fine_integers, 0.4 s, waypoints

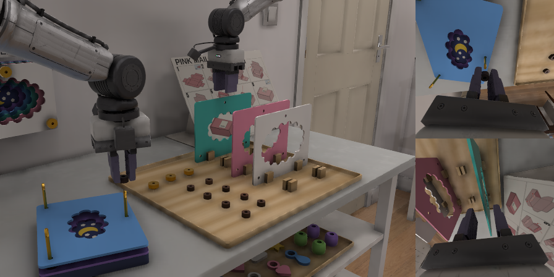R 108 -273 202, 0 0 -100, 98 -21 0, 34. L 14 204 125, 0 0 -100, -53 -85 0, 16. Base. Camera -508 675 400, 55 -78 -29, -81 -58 0
10774,-27268,20216,-24425,-19715,-22,3380,1413,20446,12520,30167,-8708,-4,1589,0,0,0

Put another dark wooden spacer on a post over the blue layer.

10788,-27249,20230,-24425,-19715,-24,3380,1413,20308,12010,30166,-8707,-10,0,-3,-7,-2
